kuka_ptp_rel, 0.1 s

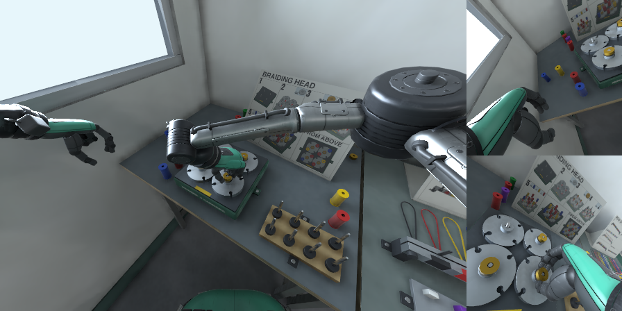R joints 105 6 -103 98 72 -107 142, 445 25 92, -1 0 -100, 63 -78 0, 23, tips 13 27 124, 24 65 125, 6 65 125, -10 43 56, -22 42 51. L joints 67 97 -57 116 91 -53 6, 467 388 157, 0 0 -100, -96 26 0, 38, tips 15 -20 124, 24 -73 125, 6 -73 126, -10 -40 66, -21 -39 60. Torso joints 217. Base. Head 1 36. Camera 155 1 469, 71 1 -71, 2 -100 0

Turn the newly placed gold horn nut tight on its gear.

R: PTP_REL {A1 1.26, A2 3.12, A3 -1.09, A4 4.69, A5 -3.83, A6 5.03, A7 -7.50}
R: GRIP(28.3)
R: SET_thumb({thumb_x 0.0, thumb_y -1.8, thumb_z 0.0})
R: SET_index({index_x 0.0, index_y 3.4, index_z 0.0})
R: SET_middle({middle_x 0.0, middle_y 2.9, middle_z 0.0})
R: SET_ring({ring_x 0.1, ring_y -1.2, ring_z 1.0})
L: PTP_REL {A1 0.01, A2 0.00, A3 0.03, A4 0.08, A5 -0.07, A6 -0.04, A7 0.11}
L: GRIP(38.2)
